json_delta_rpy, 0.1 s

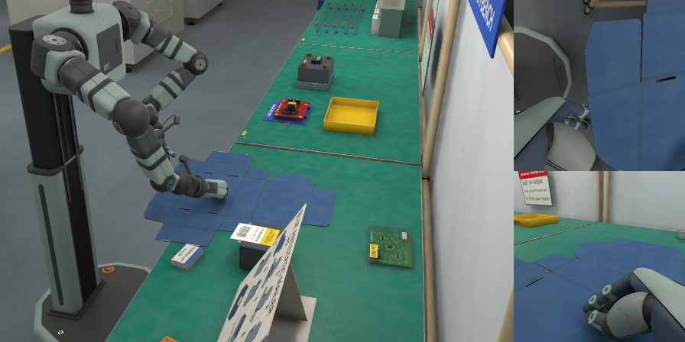R 466 -30 24, -14 74 -66, 98 21 3, 0, tips 11 38 102, 19 42 106, 3 42 105, -9 36 98. L 281 60 35, 70 -70 -16, 11 -12 99, 81, tips 12 10 103, 17 -87 105, 3 -90 105, -10 -90 102. Base. Camera 932 -1543 940, -20 86 -47, 97 23 2

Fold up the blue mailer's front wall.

{"left": {"position": {"x": 5.3, "y": -4.5, "z": 10.5}, "rotation": {"roll": 1.1, "pitch": 0.9, "yaw": 0.4}}}
